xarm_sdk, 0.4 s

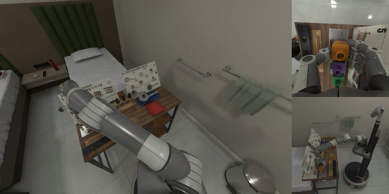R 472 604 135, -14 13 -98, 87 49 -6, 44, tips 0 -35 175, 30 29 178, 0 33 178, -30 32 178. Base. Camera 19 150 823, 67 -6 -74, -8 -100 0
arm.set_servo_cartesian([471.8, 603.8, 134.8, -176.7, -10.3, 118.7])
arm.set_gripper_position(245)
arm.move_thumb(0.0, -34.5, 175.5)
arm.move_index(30.3, 28.7, 178.0)
arm.move_middle(0.0, 32.7, 178.3)
arm.move_ring(-30.3, 31.8, 177.8)
base.move(0.0, 0.0, 0.0)

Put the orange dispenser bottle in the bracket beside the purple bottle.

arm.set_servo_cartesian([472.2, 606.0, 126.5, -176.8, -9.6, 119.2])
arm.set_gripper_position(162)
arm.move_thumb(0.0, -11.5, 168.0)
arm.move_index(30.3, 17.2, 174.5)
arm.move_middle(0.0, 17.8, 174.4)
arm.move_ring(-30.3, 19.0, 174.8)
